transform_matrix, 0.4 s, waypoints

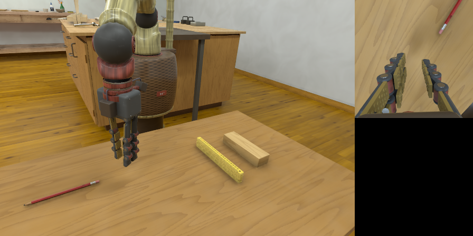R 695 -419 94, 0 0 -100, -89 -45 0, 28. Camera 1150 -585 441, -72 53 -45, 57 82 4
matrix: 0.452 -0.892 0.000 0.695 -0.892 -0.452 0.004 -0.419 -0.004 -0.002 -1.000 0.094; gripper: 0.028

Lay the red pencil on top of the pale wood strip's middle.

matrix: -0.033 -0.999 -0.003 0.660 -0.999 0.033 -0.006 -0.551 0.006 0.002 -1.000 0.086
